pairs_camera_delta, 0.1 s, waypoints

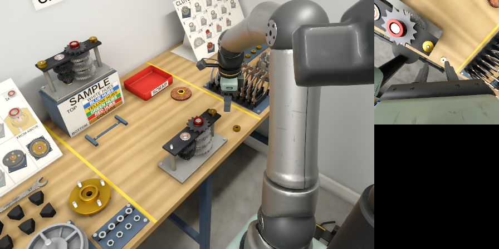R 133 -71 1019, 3 71 70, 8 -70 71, 41. Base. Camera 816, -3 -72 -70

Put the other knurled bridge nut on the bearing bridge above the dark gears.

position x=+20 y=+0 z=+14 rotation rx=-0.7 ry=-14.7 rz=-14.3 | base forward=+0 left=+0 turn_left=+0.0
